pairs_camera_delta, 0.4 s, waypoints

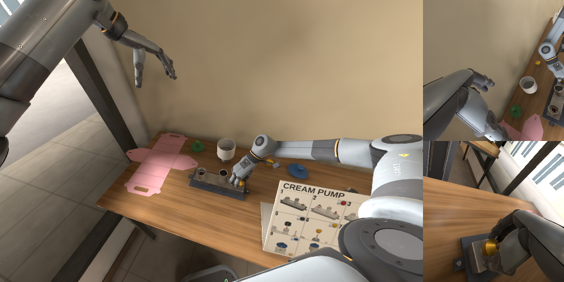R 139 197 677, 0 73 69, -88 32 -34, 32, tips 16 23 123, 26 70 124, 6 72 125, -14 43 56. L -180 -202 460, 1 73 69, -75 46 -48, 96, tips 17 13 122, 29 -106 123, 6 -107 125, -18 -107 121. Base. Camera 1504, 0 -73 -69

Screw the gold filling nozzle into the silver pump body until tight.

R: position x=+1 y=+1 z=+0 rotation rx=+0.2 ry=-0.1 rz=-0.3 grip=+7 thumb thumb_x=+0 thumb_y=-4 thumb_z=+0 index index_x=+0 index_y=+4 index_z=+0 middle middle_x=+0 middle_y=+4 middle_z=+0 ring ring_x=+0 ring_y=+0 ring_z=+0 | L: position x=+0 y=+0 z=+0 | base forward=+0 left=+0 turn_left=+0.0
